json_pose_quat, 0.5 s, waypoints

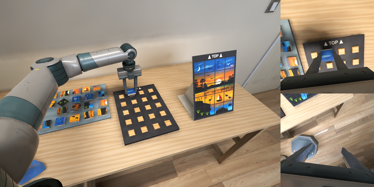R 386 -462 274, 0 0 -100, 0 -100 0, 128. L 690 257 54, 0 0 -100, 56 -83 0, 50. Base. Head 17 44. Camera 133 23 612, 69 21 -70, 29 -96 0
{"right": {"position": [0.386, -0.462, 0.274], "rotation": [0.001, -1.000, -0.001, 0.001], "gripper": 0.128}, "left": {"position": [0.690, 0.257, 0.054], "rotation": [0.001, 0.957, 0.290, 0.001], "gripper": 0.050}, "base": [0.000, 0.000, 0.000], "head": [0.297, 0.767]}

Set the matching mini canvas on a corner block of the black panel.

{"left": {"position": [0.690, 0.254, 0.033], "rotation": [-0.001, 0.957, 0.291, 0.000], "gripper": 0.043}}
